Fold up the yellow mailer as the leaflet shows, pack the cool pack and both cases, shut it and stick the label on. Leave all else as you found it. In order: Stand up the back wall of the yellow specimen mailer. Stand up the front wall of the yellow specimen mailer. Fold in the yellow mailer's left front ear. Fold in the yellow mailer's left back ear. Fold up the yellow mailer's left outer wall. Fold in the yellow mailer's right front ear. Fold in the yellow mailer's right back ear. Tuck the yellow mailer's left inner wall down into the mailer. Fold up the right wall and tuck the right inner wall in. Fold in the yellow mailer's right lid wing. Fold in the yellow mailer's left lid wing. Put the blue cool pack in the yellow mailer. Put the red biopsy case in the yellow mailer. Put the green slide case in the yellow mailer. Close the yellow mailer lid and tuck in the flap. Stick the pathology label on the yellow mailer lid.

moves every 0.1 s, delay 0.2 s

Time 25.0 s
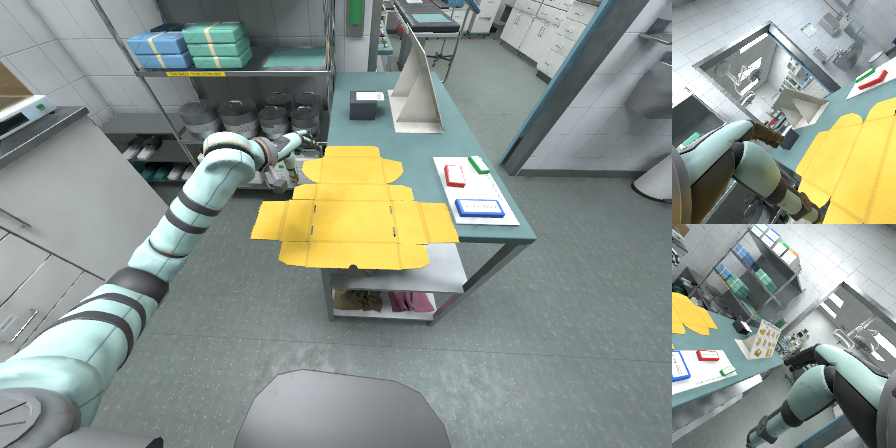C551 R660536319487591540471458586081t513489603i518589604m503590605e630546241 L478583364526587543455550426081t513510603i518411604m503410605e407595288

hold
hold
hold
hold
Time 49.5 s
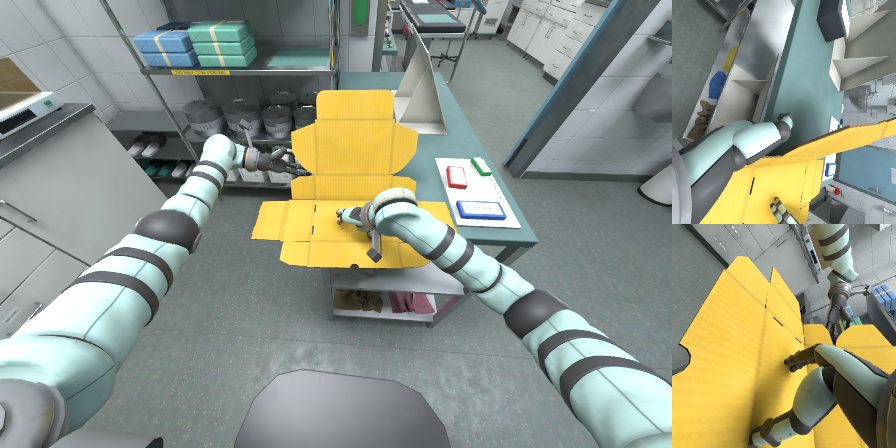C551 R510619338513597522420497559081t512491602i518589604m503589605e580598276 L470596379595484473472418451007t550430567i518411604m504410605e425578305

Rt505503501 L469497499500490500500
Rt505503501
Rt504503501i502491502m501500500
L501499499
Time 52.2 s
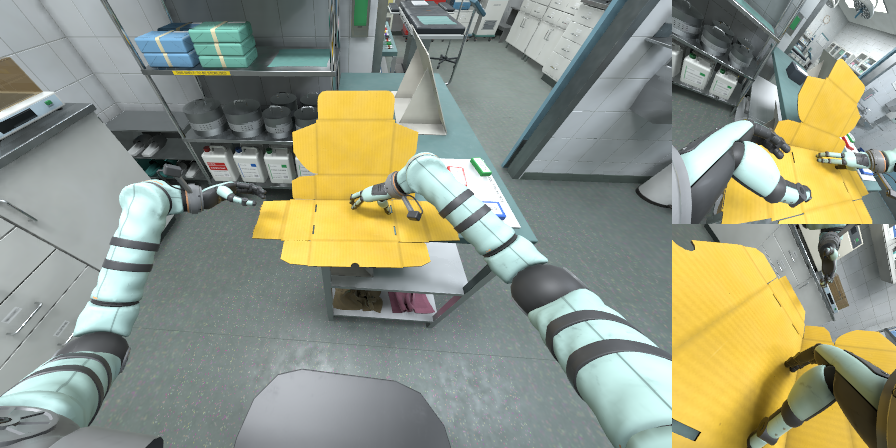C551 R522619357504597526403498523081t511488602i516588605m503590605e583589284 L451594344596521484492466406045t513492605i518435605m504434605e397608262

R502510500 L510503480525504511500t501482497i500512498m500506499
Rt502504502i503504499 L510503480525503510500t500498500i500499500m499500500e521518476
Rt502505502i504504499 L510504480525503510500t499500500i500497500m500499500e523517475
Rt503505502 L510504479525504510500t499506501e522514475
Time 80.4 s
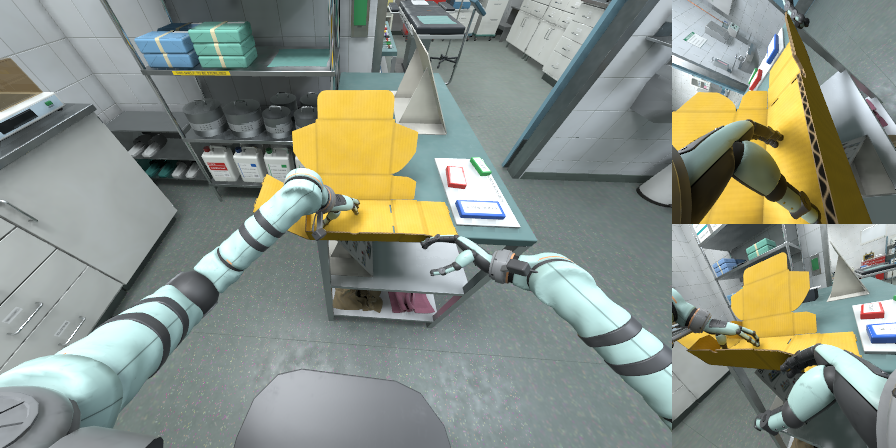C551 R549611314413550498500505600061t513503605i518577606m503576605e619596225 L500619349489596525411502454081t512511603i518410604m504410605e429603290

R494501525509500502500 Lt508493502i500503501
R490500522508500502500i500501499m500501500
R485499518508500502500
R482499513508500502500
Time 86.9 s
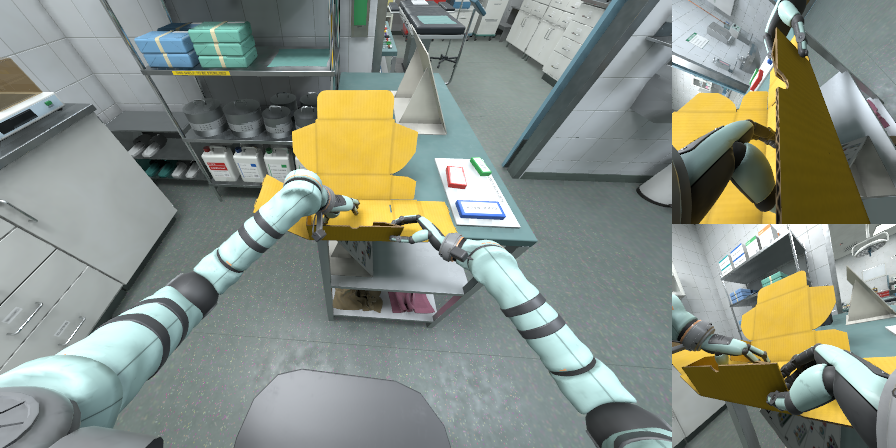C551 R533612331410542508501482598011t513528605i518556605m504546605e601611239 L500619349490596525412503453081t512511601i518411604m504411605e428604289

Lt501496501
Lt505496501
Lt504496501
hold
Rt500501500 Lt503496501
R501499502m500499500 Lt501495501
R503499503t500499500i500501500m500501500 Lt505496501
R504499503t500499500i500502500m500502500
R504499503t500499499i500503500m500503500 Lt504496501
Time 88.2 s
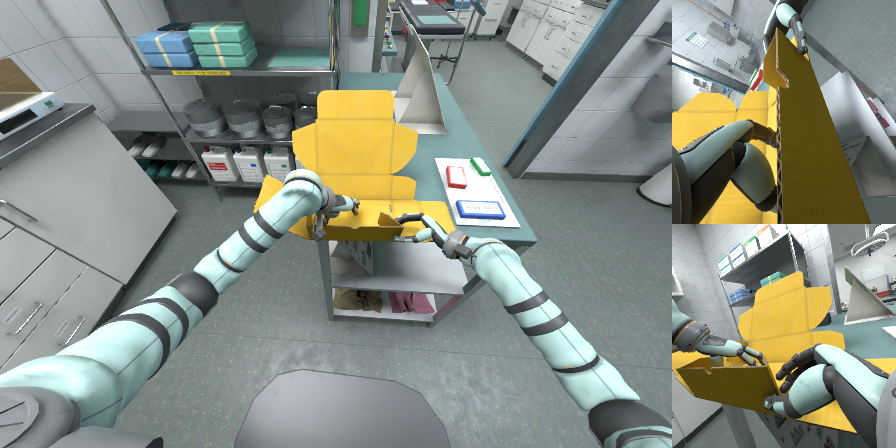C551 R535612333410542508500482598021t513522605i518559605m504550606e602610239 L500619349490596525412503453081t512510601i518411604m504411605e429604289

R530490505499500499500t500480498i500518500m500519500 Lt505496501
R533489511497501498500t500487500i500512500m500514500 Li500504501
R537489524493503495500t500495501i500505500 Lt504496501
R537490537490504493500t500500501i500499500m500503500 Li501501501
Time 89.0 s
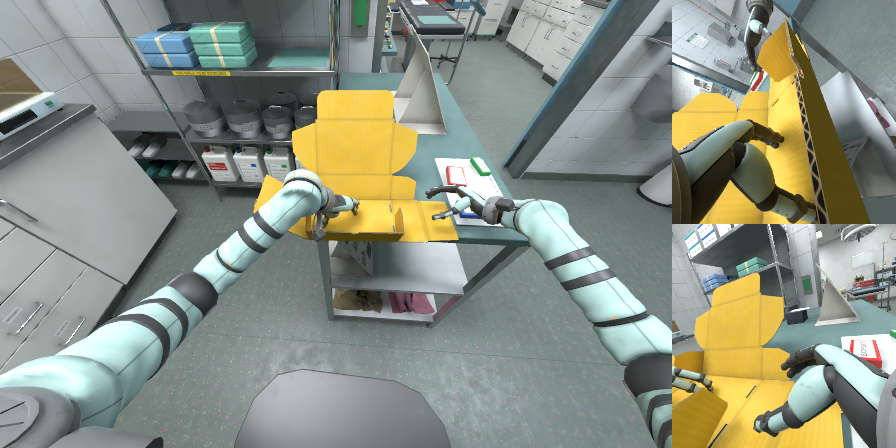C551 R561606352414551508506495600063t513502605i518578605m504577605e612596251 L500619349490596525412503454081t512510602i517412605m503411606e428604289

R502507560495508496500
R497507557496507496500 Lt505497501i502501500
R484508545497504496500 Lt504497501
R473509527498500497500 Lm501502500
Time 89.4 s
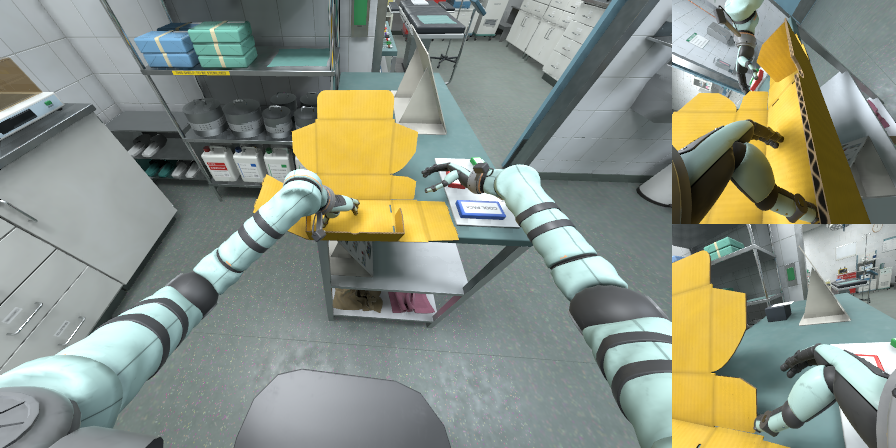C551 R564609378418556512516503599062t513502605i518577605m504577605e600588273 L500619349490596525411503454081t512510602i517412604m503411605e428604289

R469507503499496498500 Lt501496501
R473505484499494500500 Lt504497501
R484504474497494503500
R492502472495495506500 Lt501497501m501502501
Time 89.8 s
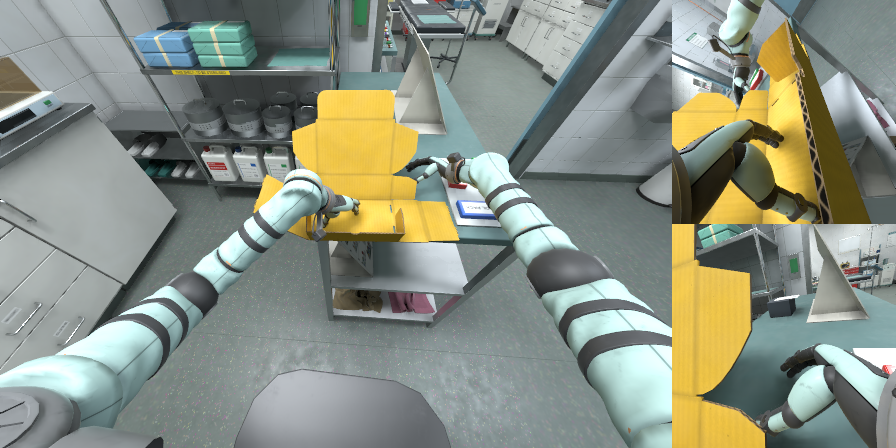C551 R553612385419558508514506599062t513502605i518577605m504577605e586582286 L500619348490596525412503453081t513509602i518411604m504411605e429604289

R491500475495498508500 Lt504497501
R487497480495500508500 Li502503501m500501501
R483497484494500508500 Li502504501
R481498489495500508500t501498499 Li502505502
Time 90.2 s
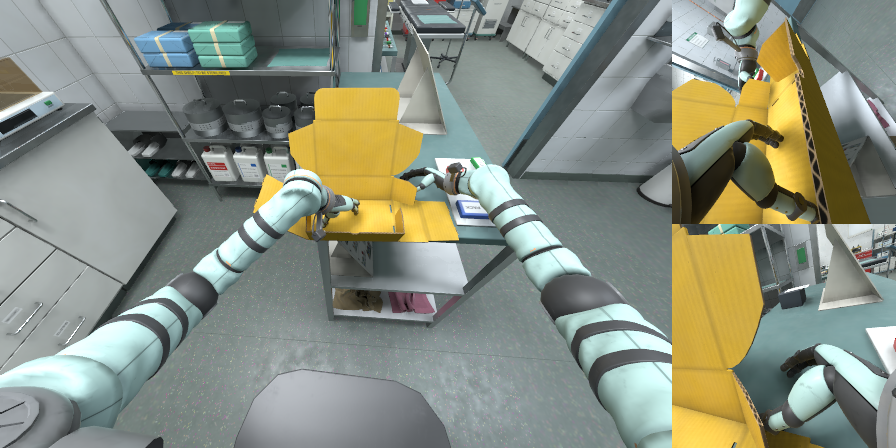C551 R548613374414551501508513599060t512504605i518577605m504577605e592589278 L500619349490596525412503453081t512509602i518411604m504411605e428604289

R480498493496500507500t501497499 Li501507502
R479499496497500506500 Lt501497500i501508502
R479499499498501504500t501497500 Lt503497500i501509502m500500501
R481499501 Lt505497501i501510502
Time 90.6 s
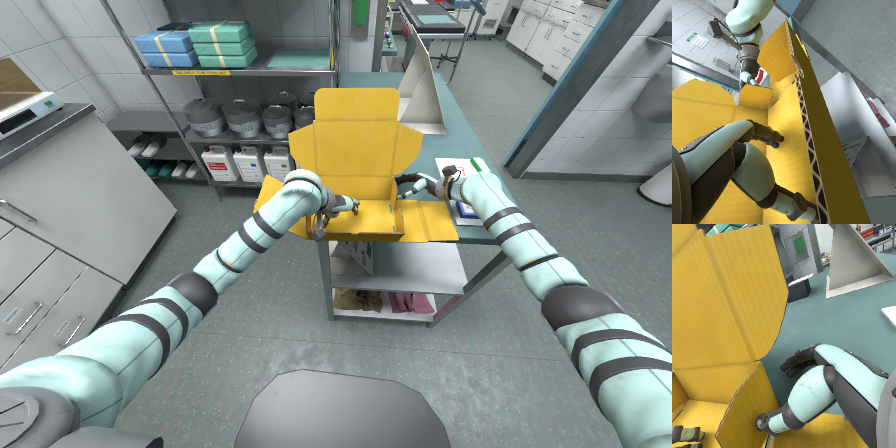C551 R540612370409541498507520598061t512503604i518577605m504577605e593592275 L500619349490596525412503453081t512509602i518411604m504411605e428604289

R488500501t502499500 Lt505496501i502511503m500499500
R496500500 Lt503496502i502512503
Lt501496501i501513503
Rt501501500 Lt505496501i501514503m500499500
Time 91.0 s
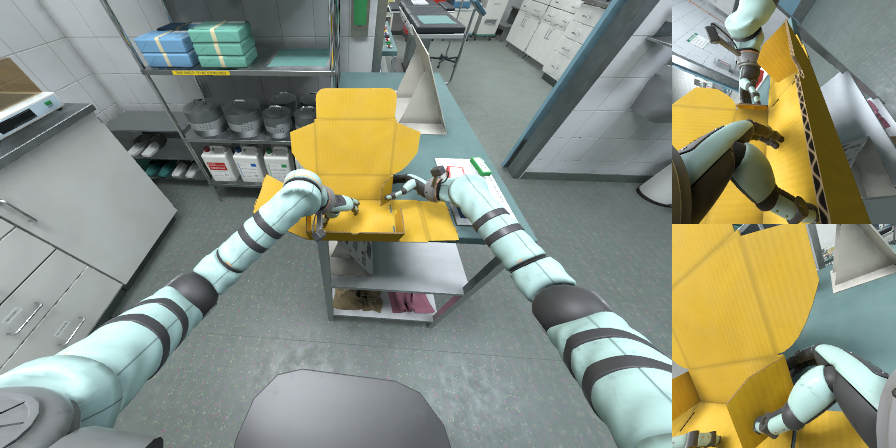C551 R534612370408539498507522597064t513500604i518577605m504577605e590593276 L500619349491596525411503454081t512510601i517412604m504412606e428604289

Lt504496501i502513503
Rt500501501
Rt499503501m500499500 Lt503496501
Rt499508500i500495500m500494500 Lt501496501
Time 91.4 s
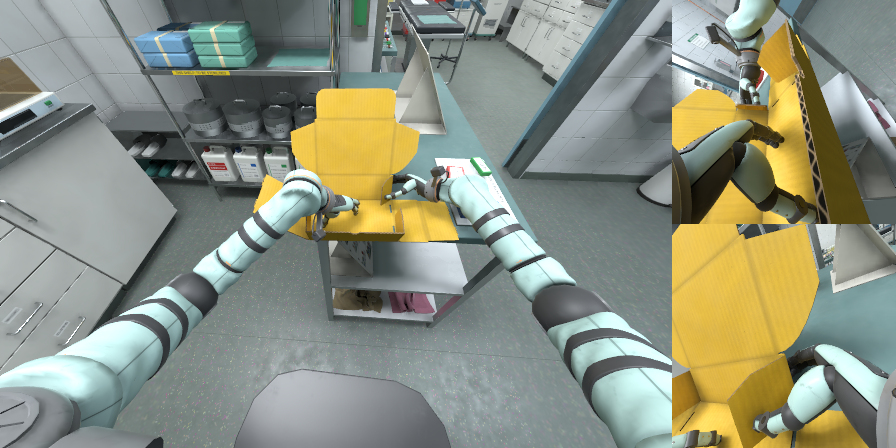C551 R534612370408539498507522597063t514501604i518577605m504577605e590593276 L500619349491596525411504454081t512510602i517413605m504411606e428604289

R499499498t499508500i500489500m500488500 Lt505496501
R499499497t499498500i500489500m500488500 Lt504496501
R499498497i500489500m500488500
R499498497i500488500m500489500 Lt503496501
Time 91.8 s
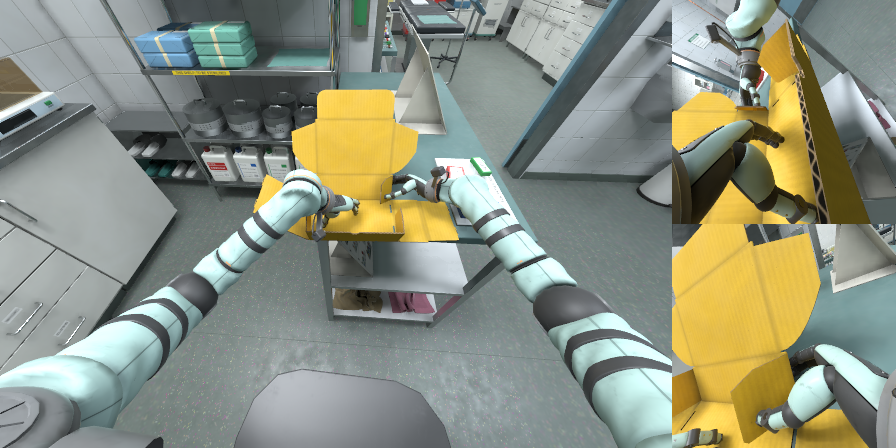C551 R534612369408539498507522597050t513507605i518570606m504569605e590593276 L500619349491596525412504454081t512510602i517413605m504411606e428604289

R499499497t500508500i500498500m500501500 Lt501496501
R499499497t502526497i499490497m500499498 Lt505497501
R499498497t503542490i499481493m500494496 Lt504496501
Rt504542485i499475490m500489495
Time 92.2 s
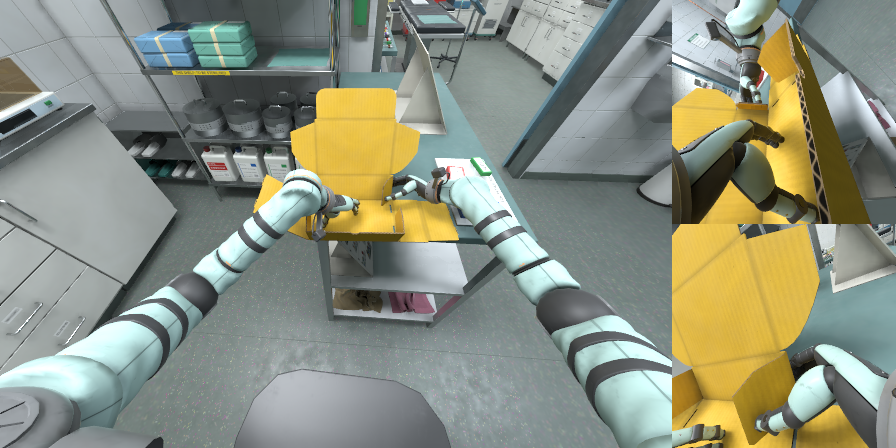C551 R534612368408539498507522597043t512505605i518562606m504561605e591594275 L500618349491596525412504454081t512510602i517413605m504411606e428604289

R500500500t503526490i500478491m500492497
R501500502t502518491i499475488m500486497 Lt502496501
R501500503i499475488m500487498 Lt501496501
R500500503m501488497 Lt504497501
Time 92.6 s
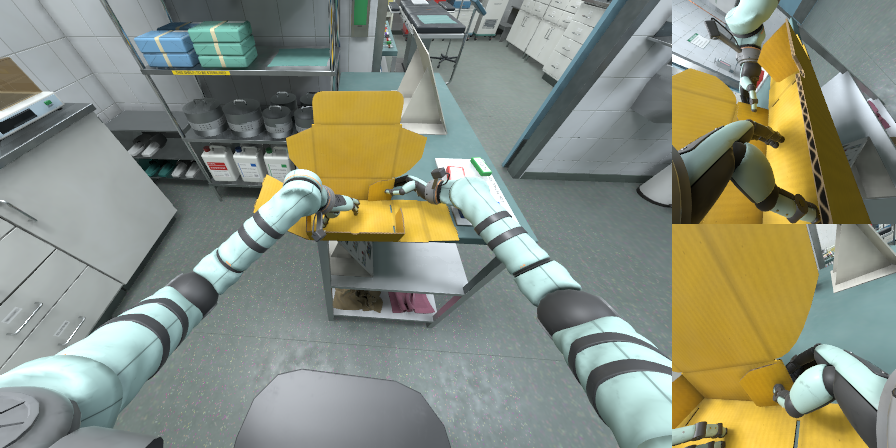C551 R534612368408539498507522597001t514538599i518550602m504552601e592594274 L500618349491596525412504454081t513510602i518413605m504411606e429604289

R500500503t501515493i498483493m501490497
R500500503t500510497i499488496m501494499 Lt503496501
R499500502t499503500i499493498m500497500 Lt503496501
R499500501t498497502i499497499m500499500 Lt501496501
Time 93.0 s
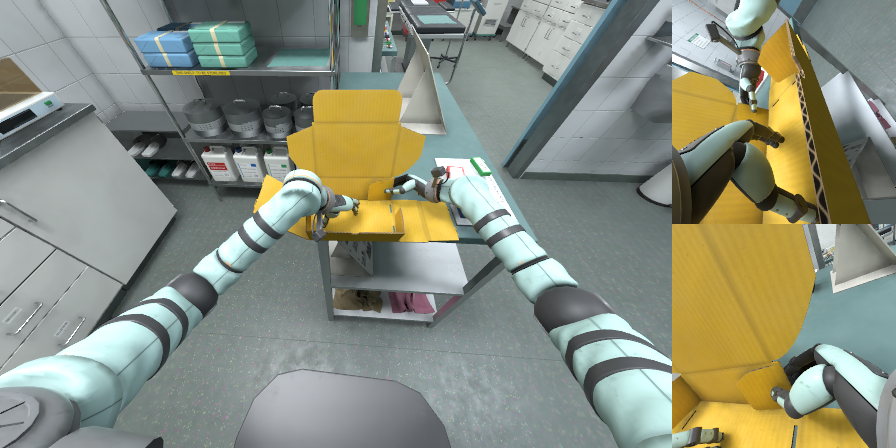C551 R534612369408539498507522597000t514534601i518546603m504547603e591594276 L500619349491596525412504453081t512510602i518413605m504411606e428604289

Rt497494502i500499500m500500499 Lt505496501
Rt498494501i500501500m500501500 Lt504496501
Rt499498501i500498500m500499501
Rt501500501i500499501 Li502513503
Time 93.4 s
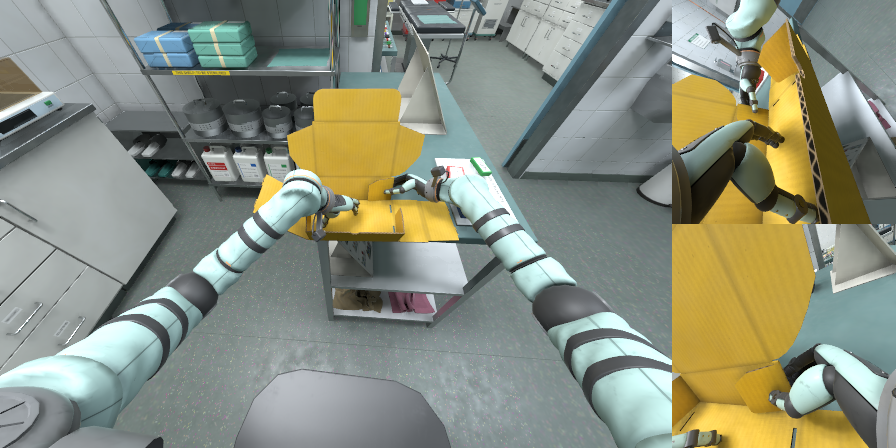C551 R534612370408539498507522597005t512529603i518547604m504547603e590593276 L500618349491596525412504453081t512510602i518413605m504411606e428604289

Rt501500500m500499501 Lt503496501
Rt501500500 Lt501496501
Lt504497501
Rt501499500
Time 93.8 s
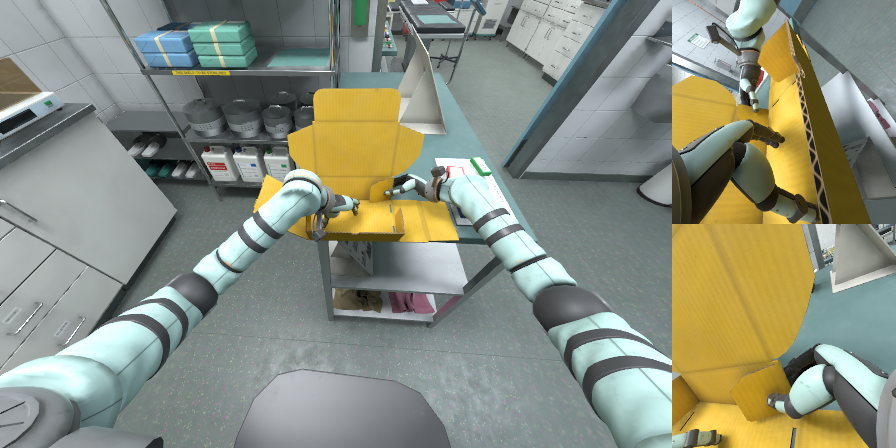C551 R534612370408539498507522597008t512526604i518547606m504547605e590593276 L500618349491596525412504454081t512510602i518413605m504411606e428604289

Ri500499499 Lt503496501
hold
Lt501496501
Lt505496501
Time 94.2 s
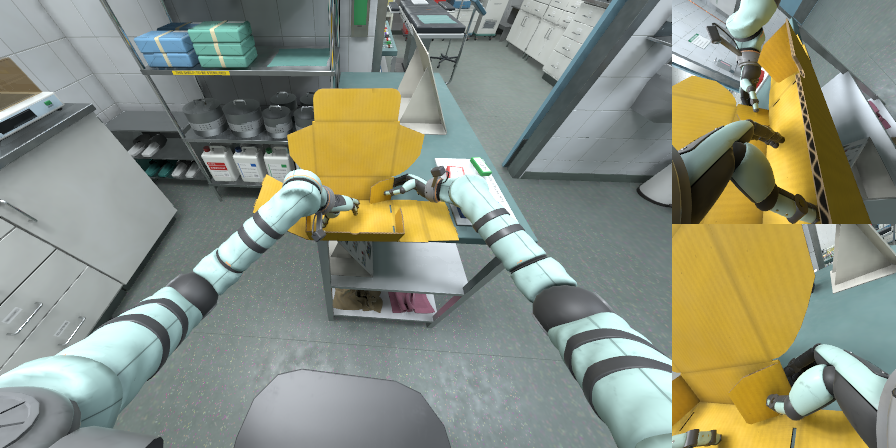C551 R534612370408539498507522597010t513525604i518547605m504547605e590593276 L500618349491596525412504454081t512510602i518413605m504411606e428604289

Lt504496501
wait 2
R501499499i500499500 Lt502496501
R504499497i500499500 Lt501496501
R505499496t500499500i500501500m500501500 Lt504497501
R508499496t500498500i500501499m500501499
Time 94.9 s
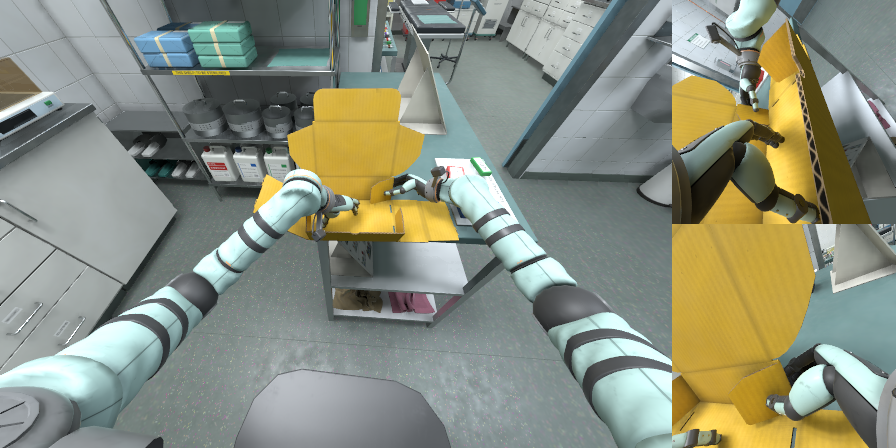C551 R534612369408539498507522597010t513525604i518548605m504548605e590593276 L500618349491596525412504453081t513510602i518413605m504411606e428604289

R517496496t500497500i500502499m500501499 Lt503496501
R527492496t500497500i500502499m500501499
R531488495500500501500t500492500i500510500m500510499 Lt501496501
R528482493501500503500t500487500i500516500m500516500 Lt504497501
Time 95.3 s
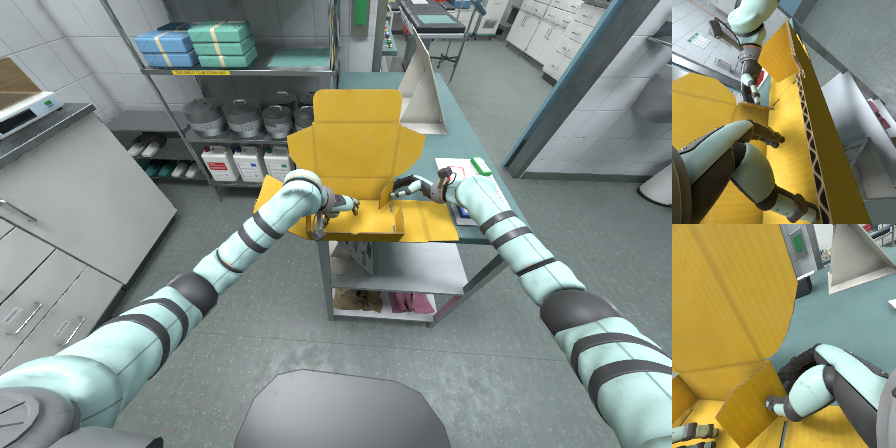C551 R539612368408539498507522597016t513523604i518551605m504551605e593593274 L500618349491596525412504454081t513510602i518413605m504411606e428604288

R520469489504500507500t500483500i500519500m500519500
R508458484507500511500t500482500i500518500m500519500 Lt504496501
R488462482509501514500t500481500i500518500m500518500
R469475483509501514500t500484499i500515500m500518500 Lt503496501
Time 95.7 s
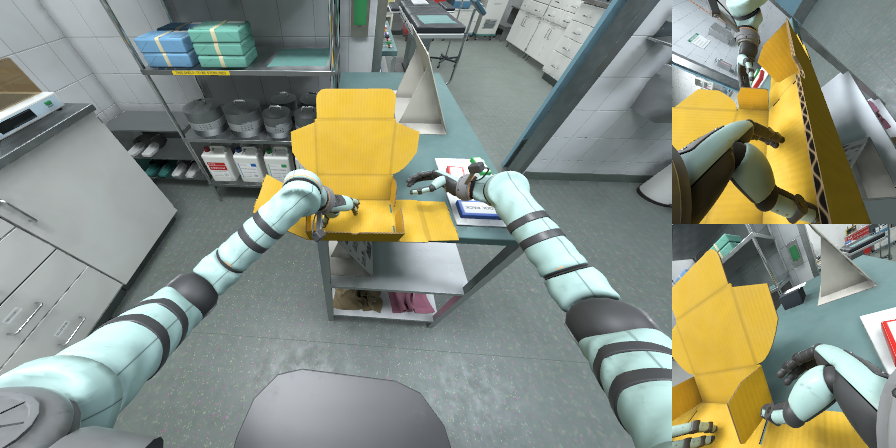C551 R551603365406534499506519598042t513511604i518566605m504565605e600592269 L500618349491596525412504453081t512510602i518413605m504411606e428604289

R458488489506501511500m500513500 Lt501496501
R457498495503500506500i500507499 Lt504497501
R472501498
R489500500501500501500 Lt503496501
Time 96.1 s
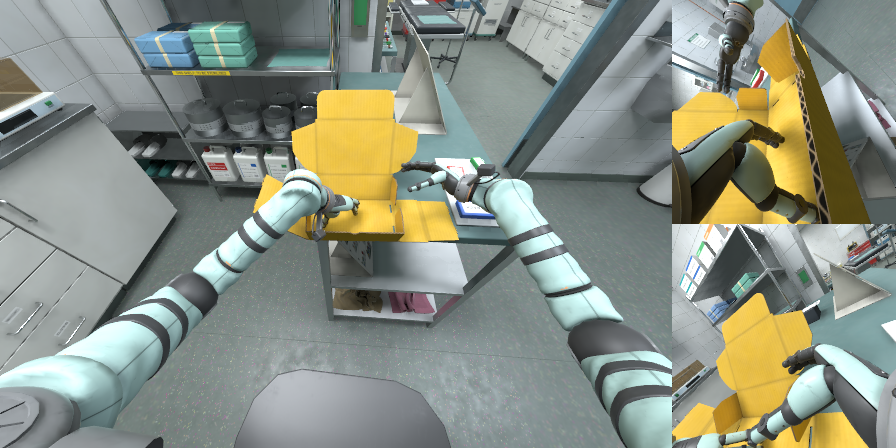C551 R540591358401516504506509599081t513491604i518586605m504587605e600599264 L500618349491596525412504453081t512510602i518413605m504411606e428604289

hold
R500499500 Lt501496501
Lt504496501
hold
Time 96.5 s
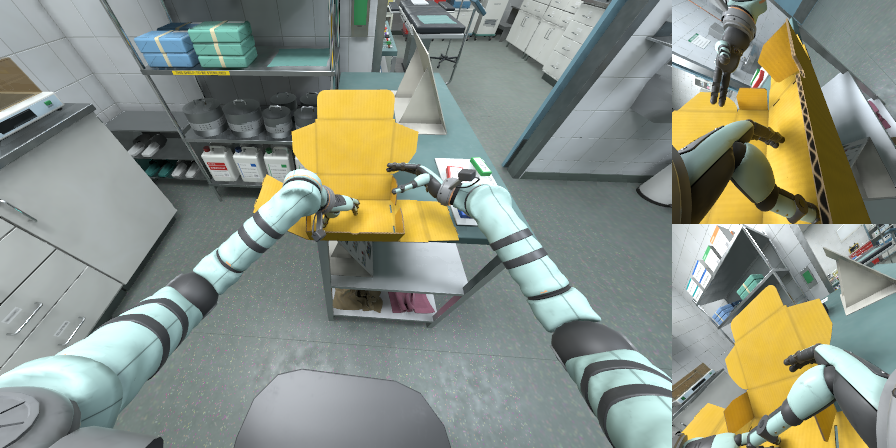C551 R533592358401514504505507600081t513489603i518589604m504589605e596601264 L500618349491596525412504453081t512510602i518413605m504411606e428604289

hold
Lt503496501
hold
Lt501496501
Lt504497501
hold
Lt503496501
hold
R499506500 Lt501496501
R500515500 Lt504496501
R500516500
R500512501
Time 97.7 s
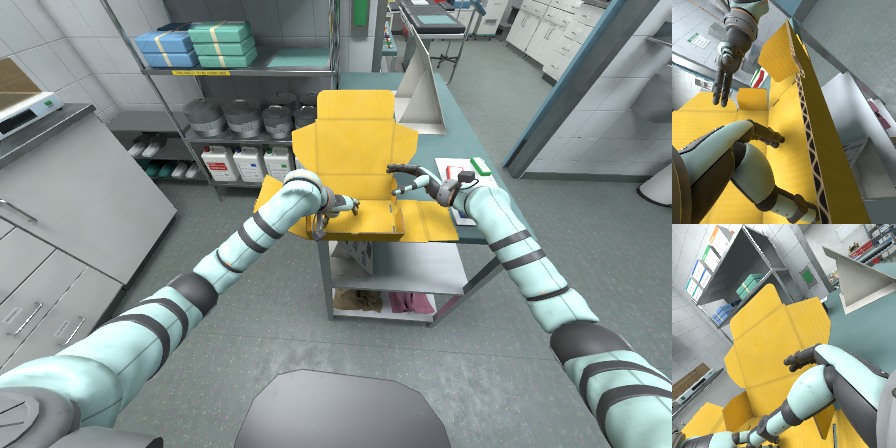C551 R533594358401514504505507600081t513489603i518589604m504589605e596601264 L500618349491596525412504453081t512510601i518413605m504411606e428604289

R500506498 Lt501496501
R500502492501500500500 Lt504497501
R499500489502499500500
R499499488502499500500 Lt503496501
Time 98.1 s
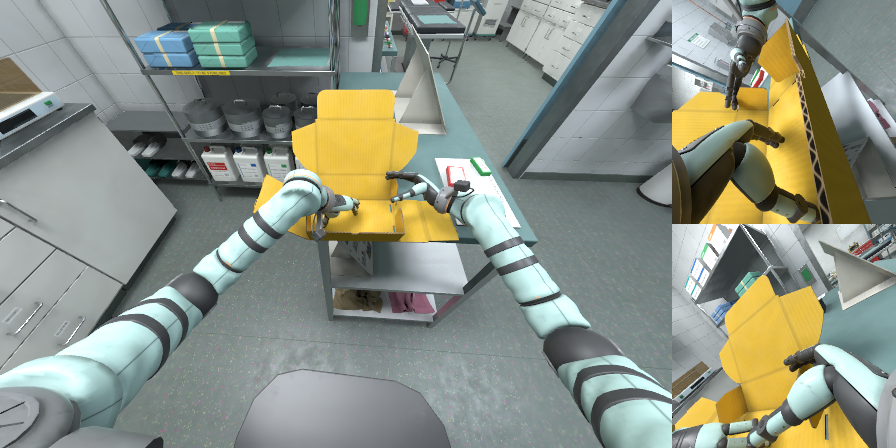C551 R533598357401514504505507600081t513489603i518589604m504590605e594604262 L500618349491596525412504453081t512510602i518413605m504411606e428604289

R499499488m499499500
R499500487m499499501 Lt501496501i503513502
R499500487498500500500m498499501 Lt504497501
R499500488497500500500
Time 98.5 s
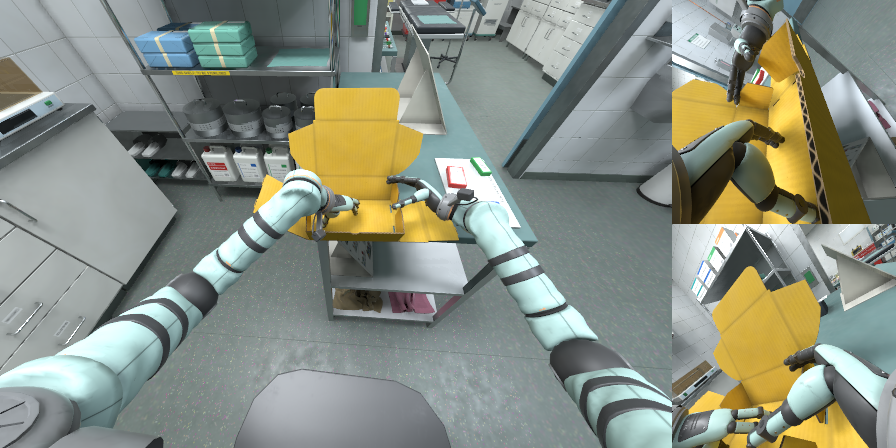C551 R533598352401514504504504600081t513489603i518589604m504590605e596606258 L500618349491596525412504453081t512510602i518413605m504411606e428604289

R499500488497501500500
R498500488496501500500 Lt503496501i502513503
R499502491500500500500 Lt502496501
R500504495507498500500 Lt501496501
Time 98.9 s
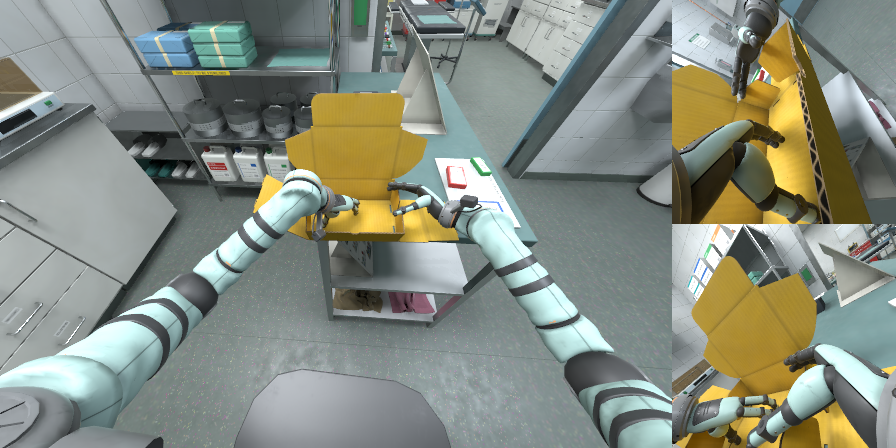C551 R533599346401514504506508600081t513489603i518589604m503590606e599606254 L500618349491596525412504453081t513510602i518413605m504411606e428604289

R500504498508498500500 Lt504497501
Rm500500499
Lt503496501
hold
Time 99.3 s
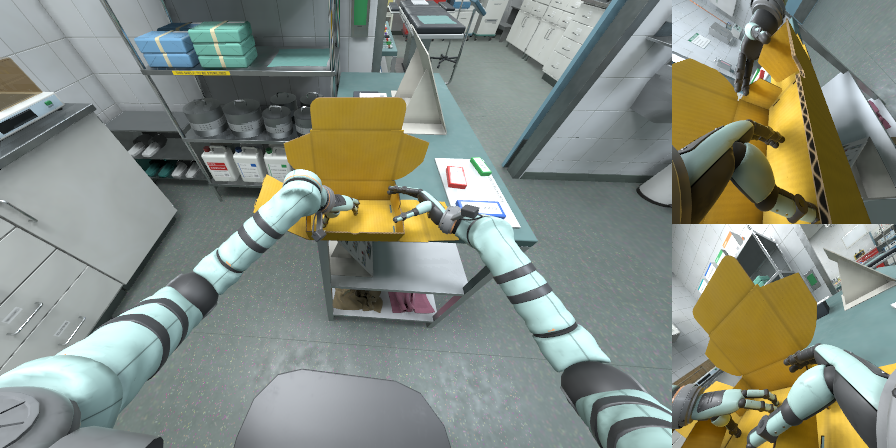C551 R533600344401514504504500600081t513489603i518589604m503589606e598608251 L500618349491596525412504453081t512510602i518413605m504411606e428604289

Lt501496501
Lt504497501
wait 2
Lt503496501
Lt502496501
Rm499500501 Lt501496501
Lt504496501
hold
Lt503496501
Rt500503501i499495501m500497500
R499501501502500500500t500508501i499489501m500491499 Lt501496501
R499502502503500500500t500511501i500486501m500488500 Lt504497501
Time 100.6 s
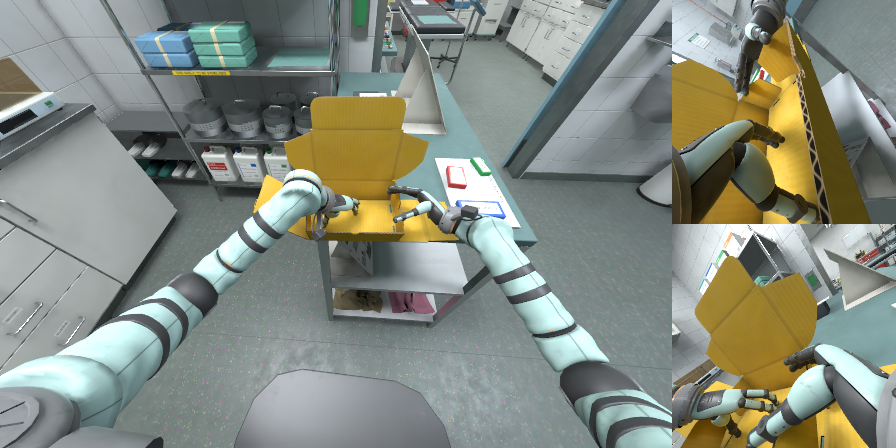C551 R533600344401514504504500600081t513489603i518589604m503590606e598609251 L500618349491596525412504453081t513510602i518413605m504411606e428604289

R499501502502500500500t500512501i500488500m500488500
R499501502t499512500i500489500m500488500
R499501502501500500500t498512500i500489500m500488500 Lt503496501
Rt498511500i500489500m499488500 Lt502496501
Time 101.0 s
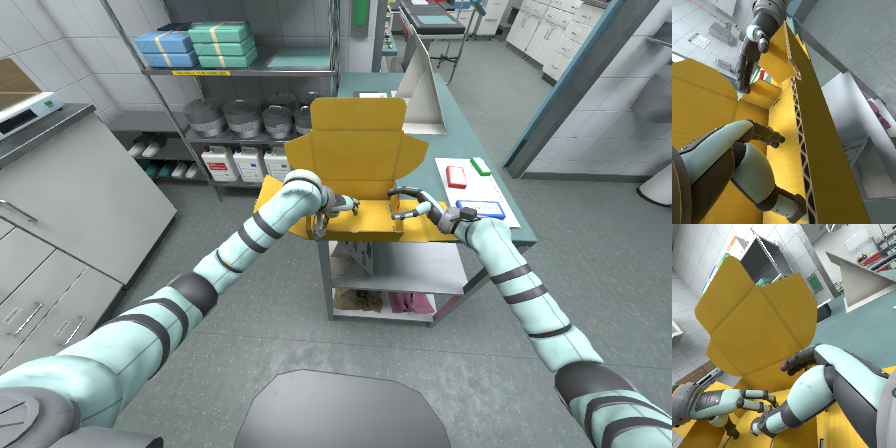C551 R533601345401514504504497600065t514500605i518575605m504579605e596610251 L500618349491596525412504453081t513510602i518413605m504411606e428604289

R499500502t498511500i500495500m499489500 Lt501496501
R499501502t498503500i500496500m499495500 Lt504496501i502513502
R499501502501500500500t499503500m500496500
R499501502t499500500m500499500 Lt503496501
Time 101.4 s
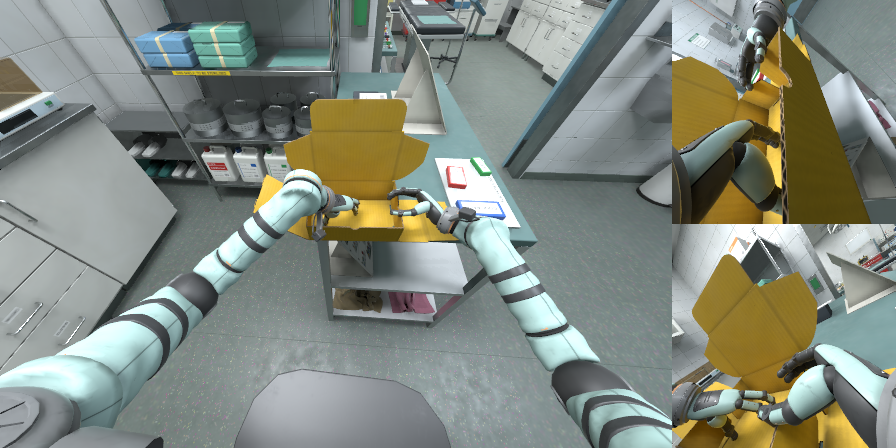C551 R533601346401514504504496600039t514512605i518563606m504565605e595610252 L500618349491596525412504453081t512510602i518413605m504411606e428604289

R499501502t499505499i500496499m500498499
R499501502501499500500t499510498i500494499m499497499 Lt501496501
R499502502t499512498i500493499 Lt504497501i501513503
R499502502501500500500t499508498i500497499
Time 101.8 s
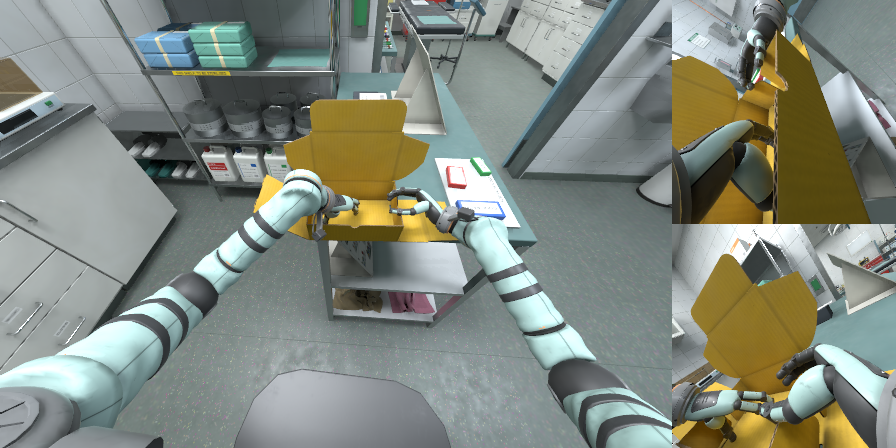C551 R533601346401514504504495600033t514515605i518560605m504560605e595610252 L500619349491596525412504453081t512510602i518413604m504411606e428604289

R500502502501500500500t499503500i500501500m499501501
R500502503t499499501i500503501m499503501 Lt501496501i502513503
R499502503501500500500t499497501i500503501 Lt505497501
R499502503501500500500t499496501i500503501 Lt503497501
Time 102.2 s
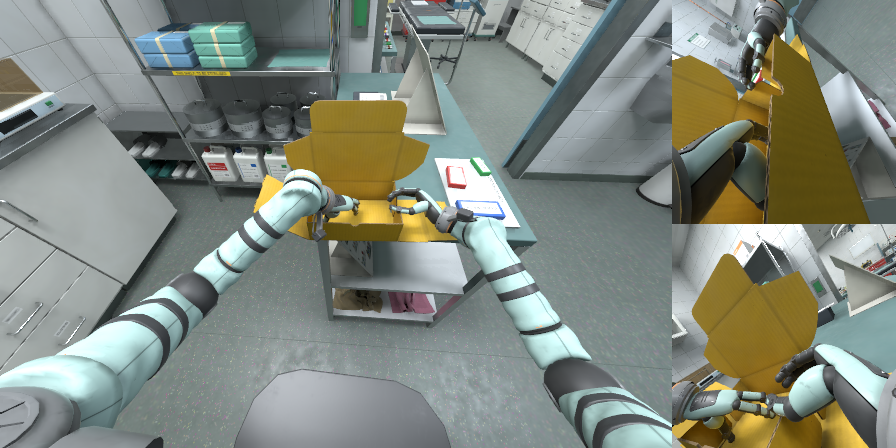C551 R533602347401514504503493600018t514525603i518555604m504557604e593611252 L500619349491596525412504453081t512510602i517413605m504411606e428604289

R500503503501500500500i500502500m499504501 Lt505497501
R500503503501499500500t499497500i500502500 Lt504497501
R499504503501499501500 Lt501496501
Rt498498500 Lt505497501
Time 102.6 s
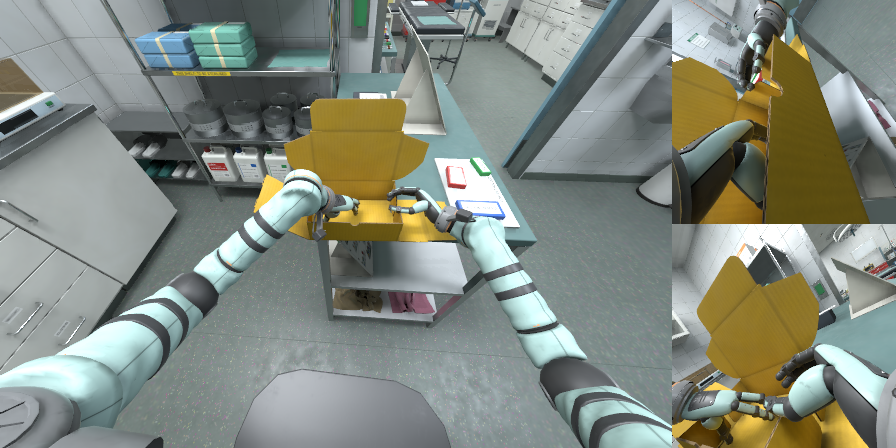C551 R533602348401514504503490599024t514522604i518559605m504557604e592611253 L500619349491596525412504453081t512510602i517413605m504411606e429604290

R499504502500500500500 Lt504497501
Lt501497501
Rt498497500 Lt505497501
Ri500501500 Lt504497501i503513503
